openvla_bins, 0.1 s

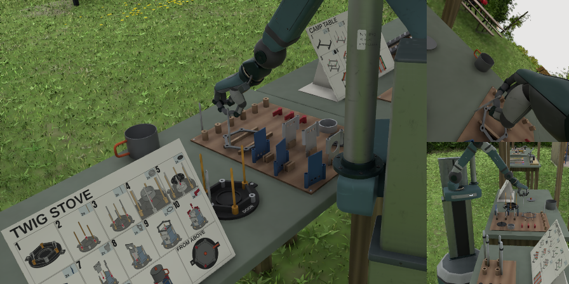R 40 -70 1337, 1 84 55, -74 -36 57, 0, tips 18 36 106, 20 52 107, 7 44 66. Base. Camera 737, -10 -87 -49

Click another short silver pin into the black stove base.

126 138 114 128 121 124 0 128 128 128 128 128 128 128 128 128 128 128 128
